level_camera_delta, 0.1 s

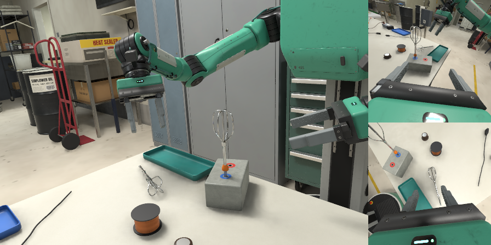R -106 194 652, 15 86 -49, -96 0 -29, 60. L 208 196 524, -89 32 34, 36 0 93, 108. Camera 329, -3 29 96, 100 9 0

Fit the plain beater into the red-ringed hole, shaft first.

R502522463511499507498 L500500500
